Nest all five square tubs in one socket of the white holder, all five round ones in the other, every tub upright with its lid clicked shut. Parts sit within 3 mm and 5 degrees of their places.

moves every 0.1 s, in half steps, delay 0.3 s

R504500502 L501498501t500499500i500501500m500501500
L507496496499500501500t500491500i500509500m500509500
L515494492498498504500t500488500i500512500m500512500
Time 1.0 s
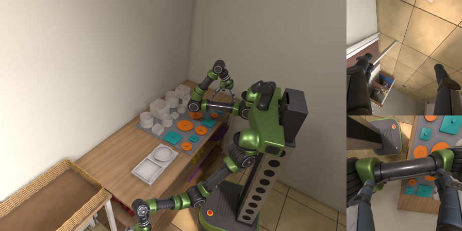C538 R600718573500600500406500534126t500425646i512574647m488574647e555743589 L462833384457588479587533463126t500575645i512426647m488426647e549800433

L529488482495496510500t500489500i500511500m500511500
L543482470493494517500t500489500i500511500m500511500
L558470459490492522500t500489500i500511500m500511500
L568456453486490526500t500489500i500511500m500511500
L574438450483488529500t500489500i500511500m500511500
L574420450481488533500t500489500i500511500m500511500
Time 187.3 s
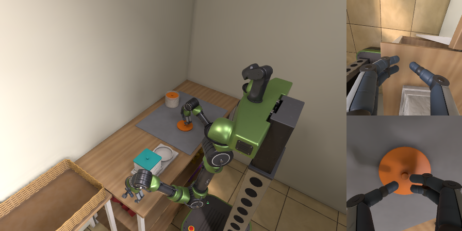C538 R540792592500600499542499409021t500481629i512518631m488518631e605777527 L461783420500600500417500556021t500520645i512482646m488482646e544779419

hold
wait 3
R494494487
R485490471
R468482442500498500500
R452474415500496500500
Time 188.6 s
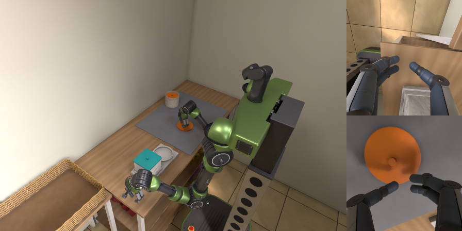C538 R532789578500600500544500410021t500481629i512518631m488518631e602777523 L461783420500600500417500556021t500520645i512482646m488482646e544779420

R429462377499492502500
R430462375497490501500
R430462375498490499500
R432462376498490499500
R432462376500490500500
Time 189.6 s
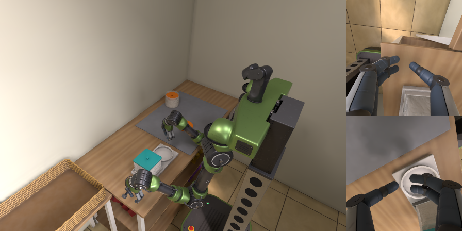C538 R503775529500600501555501416021t500481629i512518631m488518631e581771512 L461783420500600500417500556021t500520645i512482646m488482646e544779420

R432466376500492500500
R430472375499492502500
R432480376499492502500
R437488387
R446494402499496502500
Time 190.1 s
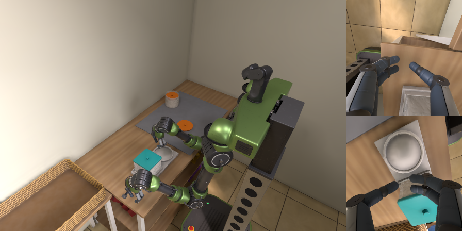C538 R488767503501600501560500420021t500481629i512518631m488518631e567762501 L461783420500600500417500556021t500520645i512482646m488482646e544779420

R463500431
R479502458499498502500
hold
R499500494
hold
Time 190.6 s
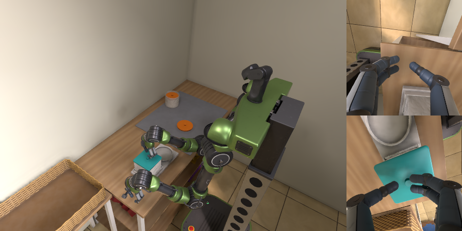C538 R475765481500600501563500423021t500481629i512518631m488518631e558751490 L461783420500600500417500556021t500520645i512482646m488482646e544779420

hold
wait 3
R504502500
R504504500
R504512500498500499500
R503518502
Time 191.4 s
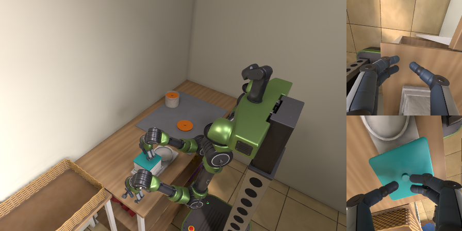C538 R474766479500600500564500423021t500481629i512518631m488518631e557750489 L461783420500600500417500556021t500520645i512482646m488482646e544779420

R503526502
R503526502
R503522499499500502500
R503516499
hold
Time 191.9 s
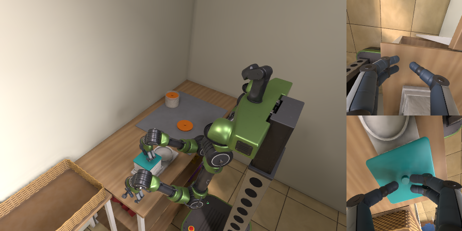C538 R474769479501600500564500423021t500481629i512518631m488518631e558751490 L461783420500600500417500556021t500520645i512482646m488482646e544779420

Rt500500501
hold
Rt500503501i500496500m500496500
Rt500504501i500495500m500495500
Ri500495500m500495500
Rt500504501i500499500m500495500
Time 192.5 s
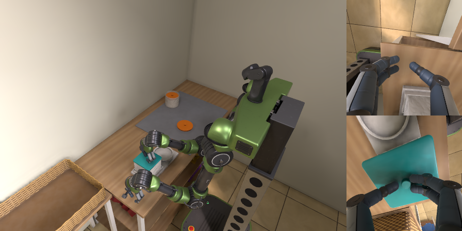C538 R474771479499600500564500423020t500481628i512518631m488518631e559752490 L461783420500600500417500556021t500520645i512482646m488482646e544779420

Rt500504501m500500499
Rt500504501m500501500
Rt500504501
Rt500499500i500499499m500499499
Rt500501499i500496498m500496498
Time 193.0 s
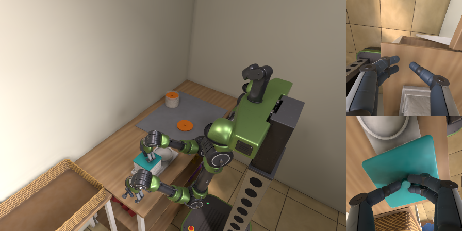C538 R474771479499600500564500423011t500486629i512515631m488514631e559752490 L461783420500600500417500556021t500520645i512482646m488482646e544779420

R506506499t500503497i500494497m500494497
Rt500506497i500494497
hold
Rt500505498
hold
hold
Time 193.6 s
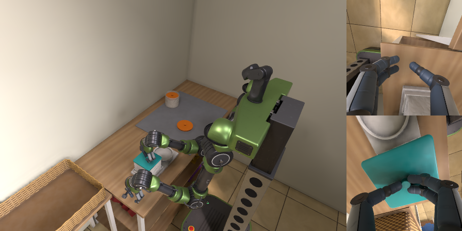C538 R474771479500600499564500423009t500488628i512515630m488513630e559752490 L461783420500600500417500556021t500520645i512482646m488482646e544779420

R504498500t500506497i500494497m500496498
R504492500m500495498
R504480500
R503466499
R502452501
R500450500
R500454500
R500466500
R503478499
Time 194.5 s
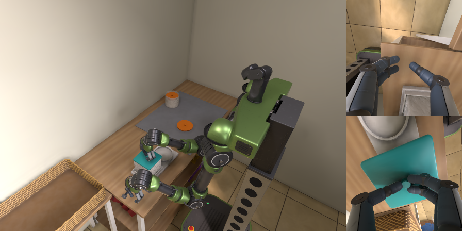C538 R474768479500600499564500423009t500488628i512515630m488513630e558751490 L461783420500600500417500556021t500520645i512482646m488482646e544779420

R503488499
hold
hold
hold
hold
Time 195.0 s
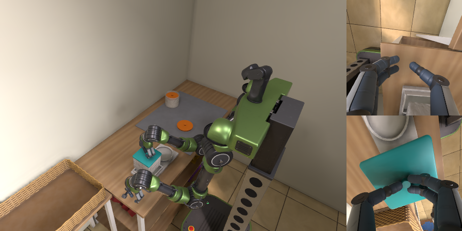C538 R474762479500600499564500423008t500488628i512515630m488513630e556749489 L461783420500600500417500556021t500520645i512482646m488482646e544779420

hold
R504496500498500499500
R504498500496500495500
R502502501494502494500
R502508501493502493500
R502516501
R504526500
R504532500t500505498i500493497
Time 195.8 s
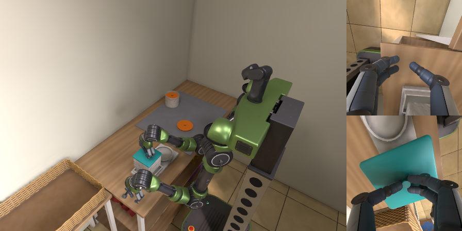C538 R474762479502600498563497423008t500488628i512515630m488513630e555748490 L461783420500600500417500556021t500520645i512482646m488482646e544779420

R504536500
R503530499499502502500
R503524499
R503516499
hold
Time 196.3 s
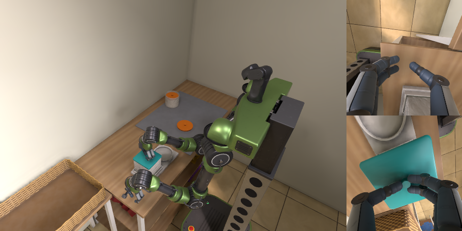C538 R474768479504600496563494422008t500488628i512515631m488512630e556750491 L461783420500600500417500556021t500520645i512482646m488482646e544779420

R503502499
R503502499
hold
hold
R504492498
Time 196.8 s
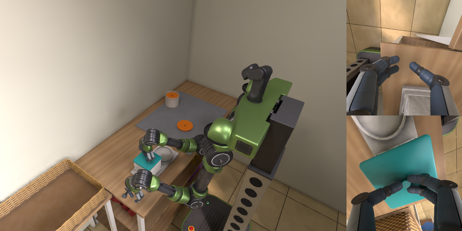C538 R474771479503600495562494422008t500488628i512514631m488512630e557751491 L461783420500600500417500556021t500520645i512482646m488482646e544779420

R504484498
hold
R504486498
R504492498500502500500
R503496499
R503502499
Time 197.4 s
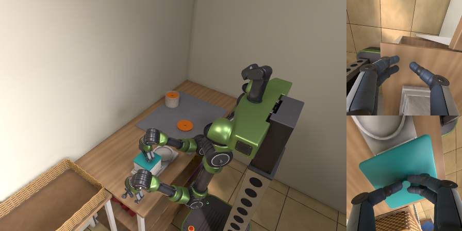C538 R474770478504600495562494422008t500488628i512515631m488512630e557750491 L461783420500600500417500556021t500520645i512482646m488482646e544779420

R503504499
R503506499
R502506501
hold
hold
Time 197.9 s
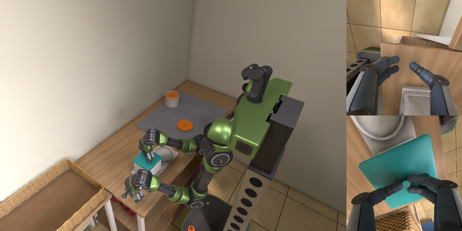C538 R474771478504600495562494421008t500488628i512515631m488512630e557750491 L461783420500600500417500556021t500520645i512482646m488482646e544779420

hold
R504502498t500503499i500495497m500496498
Rt500501499i500498499m500499499
Rt500499500i500501500m500501500
Rt500498500i500503500m500503500
Rt500497500i500504500m500504500
Rt500496500i500504500m500505500
Ri500502500m500503500
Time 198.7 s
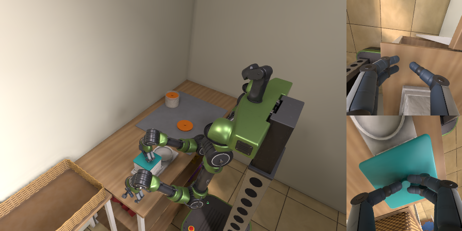C538 R474771478504600495562494421009t500487628i512515631m488512630e557751491 L461783420500600500417500556021t500520645i512482646m488482646e544779420

Rt500497501
hold
Rt500497501
R503498502
R503496502
R502494501t500498501
R502482501t500499501
R503470502m500501500
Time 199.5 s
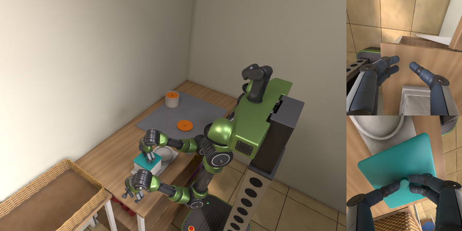C538 R474771478504600495562494421018t500482628i512519631m488517630e557751491 L461783420500600500417500556021t500520645i512482646m488482646e544779420

R508456510
R517452522
R531460548502502501500t500500501
R546474577
R562490601502504501500
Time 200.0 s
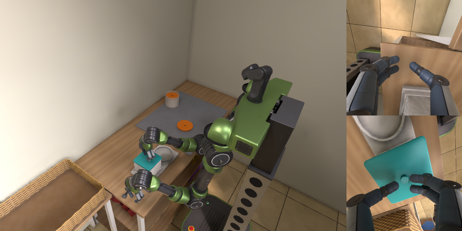C538 R475765479504600495562494421020t500481629i512519631m488518630e556749491 L461783420500600500417500556021t500520645i512482646m488482646e544779420

R569502615502504501500
R575514621503506499500
R575520624503508499500
R575526624503508499500
R575530624503508499500
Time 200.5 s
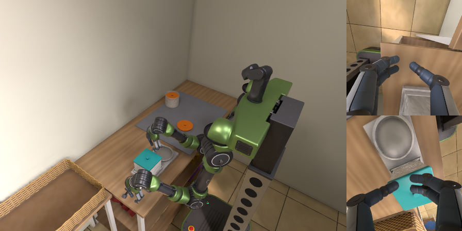C538 R484763497502600496560495420020t500481630i512519631m488518630e561756498 L461783420500600500417500556021t500520645i512482646m488482646e544779420

R575532624503508499500
R575532624503508499500
R575530624503510499500
R575530624502510501500
R575532624502510501500
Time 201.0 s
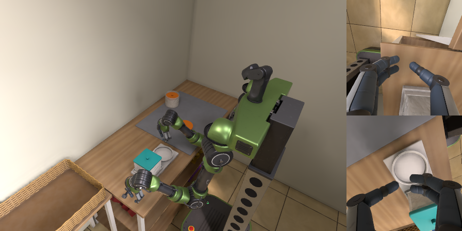C538 R499769522502600497555496417020t500481630i512519631m488518630e573766510 L461783420500600500417500556021t500520645i512482646m488482646e544779420

R574532625503508502500
R575532624504508500500
R575532624504508500500
R575532624503508499500
R575532624502508501500
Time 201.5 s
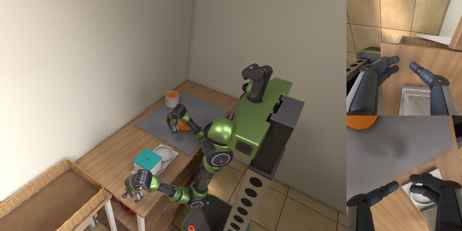C538 R514775548501600498550497413020t500481630i512519631m488518630e587773519 L461783420500600500417500556021t500520645i512482646m488482646e544779419

R575530624502508501500
R575532621503508502500
R569534615
R563538602503504502500
R549542576
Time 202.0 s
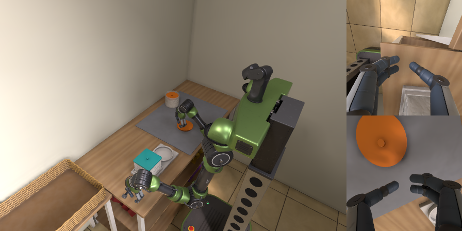C538 R531783577501600499544499410020t500481630i512519631m488518630e599776526 L461783420500600500417500556021t500520645i512482646m488482646e544779419

R533544549503502499500
R517538525
R510528511
hold
R502506501
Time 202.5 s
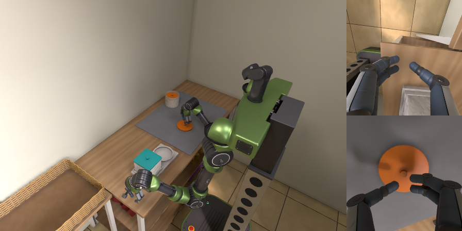C538 R540791591500600500543500409020t500481630i512519631m488518630e604777527 L461783420500600500417500556021t500520645i512482646m488482646e544779419

hold
hold
hold
hold
hold
R501502498
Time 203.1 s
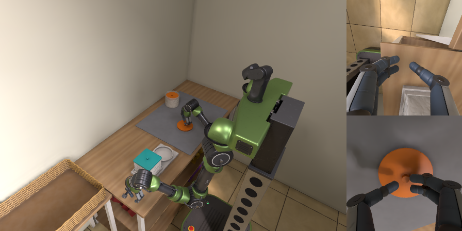C538 R540794592500600500542500409020t500481630i512519631m488518630e605777526 L461783420500600500417500556021t500520645i512482646m488482646e544779419

R501506498499500502500
R501514498
R501520498
R501524498
R501526498
R501522498
R503518499
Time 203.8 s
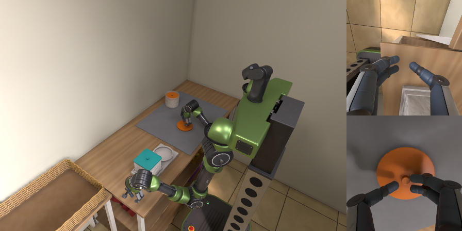C538 R540796592500600500542500409020t500481630i512519631m488518630e606778526 L461783420500600500417500556021t500520645i512482646m488482646e544779419

hold
Rt500499500
hold
Rt500503501i500495500m500496501
hold
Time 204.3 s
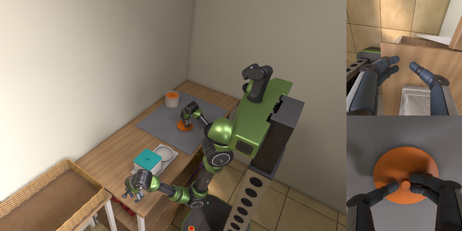C538 R540799592500600500542500409019t500482628i512518631m488518630e607778525 L461783420500600500417500556021t500520645i512482646m488482646e544779420

Ri500495500m500495500
Rt500504501i500495500m500494500
Rt500504501i500499500m500499500
Rt500504500m500500499
Rt500499500i500499499m500498499
Rt500502499i500496498m500496498
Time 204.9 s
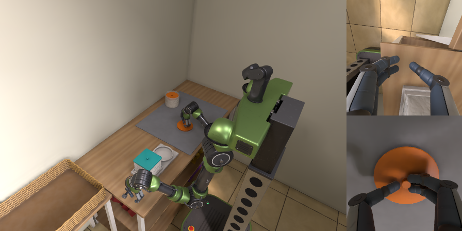C538 R540799592500600500542501409012t500485629i512514631m488514631e608778525 L461783420500600500417500556021t500520645i512482646m488482646e544779420

Rt500504497i500494497m500493497
Rt500506497i500493497m500493497
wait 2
R502500501
R502494501
R500480504
R496464514
R487448535
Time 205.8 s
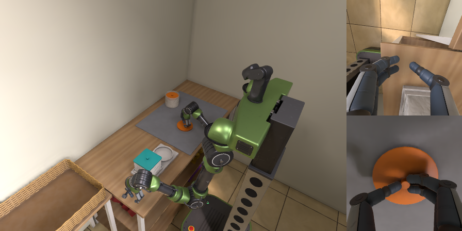C538 R540799592500600500542500409009t500486628i512513630m488513630e607778525 L461783420500600500417500556021t500520645i512482646m488482646e544779420

R477438559
R467428586
R459424602
R457422612
R455422616
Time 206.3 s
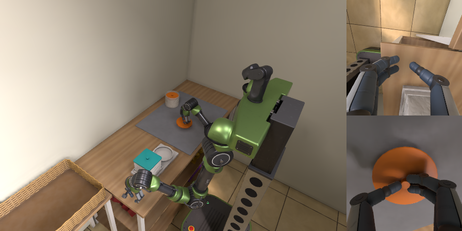C538 R538792597500600500542500409009t500487628i512513631m488513631e602776530 L461783420500600500417500556021t500520645i512482646m488482646e544779420

R455422616502502501500
R454426618
R453436619
R450446623
R452462621
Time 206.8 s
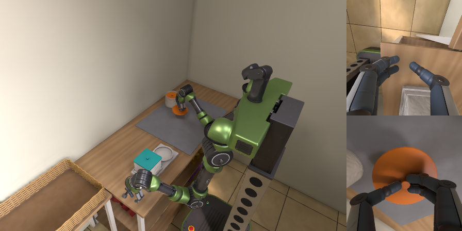C538 R528776622500600499542499409009t500487628i512513631m488513631e584761554 L461783420500600500417500556021t500520645i512482646m488482646e544779420

R455474616
R464484593
R475490565
R486494536
hold
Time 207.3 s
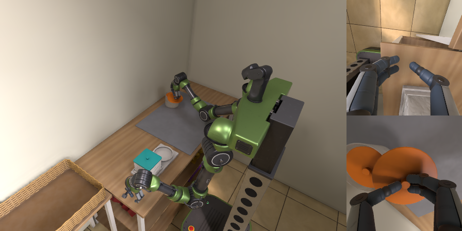C538 R518767645500600499541499409009t500487628i512513631m488513631e576745568 L461783420500600500417500556021t500520645i512482646m488482646e544779419

hold
hold
hold
hold
hold
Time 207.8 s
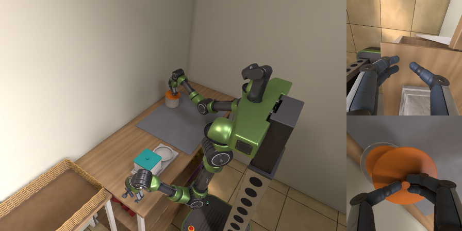C538 R515766654500600500541500409009t500487628i512513631m488513631e573737574 L461783420500600500417500556021t500520645i512482646m488482646e544779419

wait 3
Rt500504499
hold
hold
R501498506
R499498516498500499500
R498500537
R499502554497500498500
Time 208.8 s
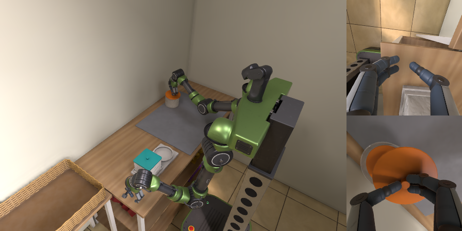C538 R515766654500600500541500409009t500487628i512513631m488513631e573738573 L461783420500600500417500556021t500520645i512482646m488482646e544779419

R500508557
R501514550498500499500
R501522532
R501526517500500500500
R501530506
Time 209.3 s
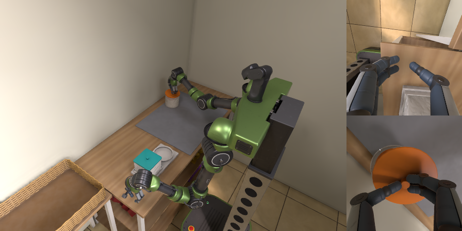C538 R514767661501600498542498409009t500487628i512513631m488513631e572729579 L461783420500600500417500556021t500520645i512482646m488482646e544779419

R502530501
R501532498
R502530497
R502524497
R502528497
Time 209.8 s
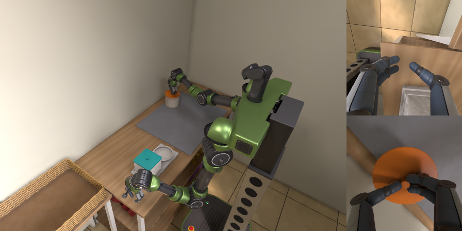C538 R514773666501600497542497409009t500487628i512513631m488513631e572724581 L461783420500600500417500556021t500520645i512482646m488482646e544779419

hold
hold
Rt500505498
hold
hold
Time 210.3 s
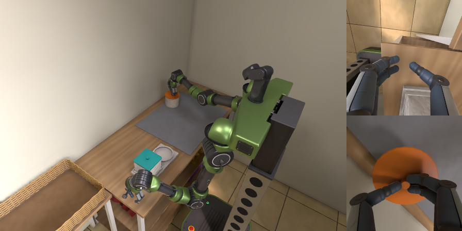C538 R514775666501600499542498409009t500487627i512513630m488513630e571723582 L461783420500600500417500556021t500520645i512482646m488482646e544779420

R502520497t500506498m500493498
R502516497i500493498
R502504497
R503490495
R502472489
R501456479
R496446457502496501500
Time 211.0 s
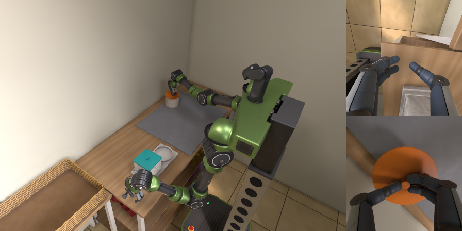C538 R514775666501600498542497409009t500487628i512513630m488513631e571723582 L461783420500600500417500556021t500520645i512482646m488482646e544779420

R495448430502494501500
R492464398500492500500
R490474375500490500500
R487484361500488500500
R486486354500486500500
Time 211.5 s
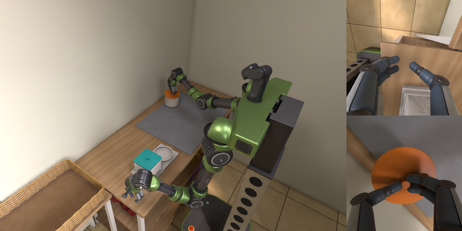C538 R513767658501600498543498410008t500487628i512513631m488512631e572730578 L461783420500600500417500556021t500520645i512482646m488482646e544779419

R486488351498484499500
R487488349498482499500
R486488351497482501500
R486490351499480502500
R486490351500480500500
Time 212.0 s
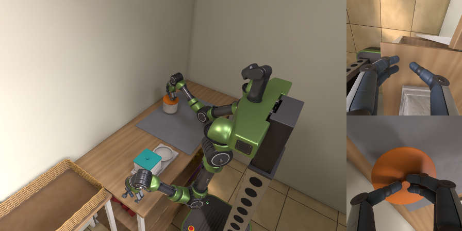C538 R510764630501600499552499414008t500487628i512513631m488512631e573747563 L461783420500600500417500556021t500520645i512482646m488482646e544779419

R486490351498480499500i500493496m500493496
R486488351498480499500
R486488351498478499500
R486490351500478500500
R486490351500478500500
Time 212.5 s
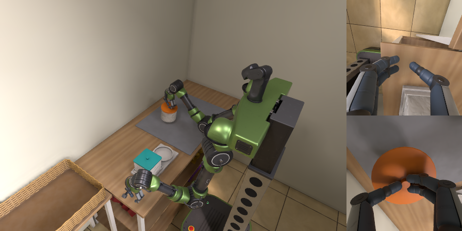C538 R506763597500600499564499423008t500487628i512513631m488512631e574759545 L461783420500600500417500556021t500520645i512482646m488482646e544779419

R486490351499480502500
R485488353499480502500
R486490354498482499500
R486490354498482499500
R487494352500482500500
